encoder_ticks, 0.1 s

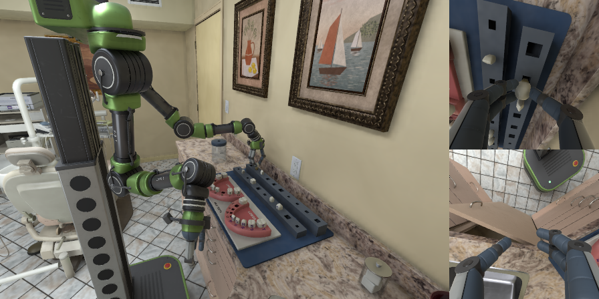R joints 51 -17 133 -37 -97 -123, 204 -478 131, 0 1 -100, 49 87 0, 41, tips 0 -29 146, 12 28 146, -12 28 147. L joints -15 35 61 -6 -59 -154, 713 38 99, -5 -18 -98, 99 11 -7, 16, tips 0 15 144, 12 -17 147, -12 -18 147. Torso joints 721. Base. Camera 108 -921 634, 35 86 -37, 93 -38 1
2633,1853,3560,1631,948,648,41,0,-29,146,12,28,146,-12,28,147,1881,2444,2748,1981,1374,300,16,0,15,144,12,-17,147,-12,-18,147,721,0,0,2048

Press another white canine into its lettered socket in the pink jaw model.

2634,1853,3560,1632,949,647,41,0,-30,146,12,28,147,-12,28,146,1845,2389,2887,1920,1273,397,1,0,-8,133,12,5,137,-12,3,138,721,0,0,2048
